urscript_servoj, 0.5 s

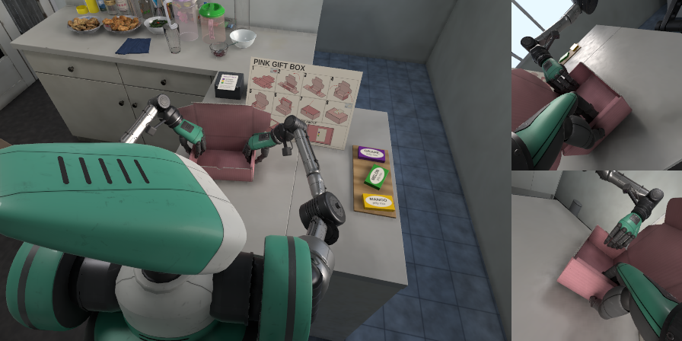R joints 70 22 -42 53 90 -82 -73, 623 -112 830, 1 15 -99, 3 99 15, 4, tips 16 40 122, 21 58 125, 4 60 124, -12 61 121, -28 63 109. L joints 78 18 -48 48 87 -93 -80, 615 109 853, 1 0 -100, 20 98 1, 4, tips 14 -35 124, 20 -54 126, 4 -53 125, -11 -49 120, -27 -55 109. Torso joints 196. Base. Camera -132 -155 1672, 64 3 -76, 7 -100 2
servoj([1.2193, 0.3911, -0.7378, 0.9331, 1.5721, -1.4384, -1.2666]) # right
rq_move(245) # right
set_thumb([0.016, 0.040, 0.122]) # right
set_index([0.021, 0.058, 0.125]) # right
set_middle([0.004, 0.060, 0.124]) # right
set_ring([-0.012, 0.061, 0.121]) # right
set_little([-0.028, 0.063, 0.109]) # right
servoj([1.3618, 0.3150, -0.8381, 0.8373, 1.5205, -1.6148, -1.3882]) # left
rq_move(245) # left
set_thumb([0.014, -0.035, 0.124]) # left
set_index([0.020, -0.054, 0.126]) # left
set_middle([0.004, -0.053, 0.125]) # left
set_ring([-0.011, -0.049, 0.120]) # left
set_little([-0.027, -0.055, 0.109]) # left
set_torso([0.196])
set_base([0.000, 0.000, 0.0000])

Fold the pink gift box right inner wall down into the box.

servoj([1.2167, 0.3936, -0.7359, 0.9404, 1.5736, -1.4342, -1.2615]) # right
rq_move(255) # right
set_thumb([0.018, 0.063, 0.112]) # right
set_index([0.020, 0.046, 0.120]) # right
set_middle([0.004, 0.053, 0.121]) # right
set_ring([-0.012, 0.060, 0.120]) # right
set_little([-0.028, 0.060, 0.109]) # right
servoj([1.3584, 0.3136, -0.8401, 0.8368, 1.5190, -1.6130, -1.3907]) # left
rq_move(226) # left
set_thumb([0.014, -0.031, 0.124]) # left
set_index([0.021, -0.059, 0.126]) # left
set_middle([0.004, -0.057, 0.125]) # left
set_ring([-0.012, -0.053, 0.120]) # left
set_little([-0.027, -0.059, 0.109]) # left
set_base([0.000, 0.000, 0.0001])
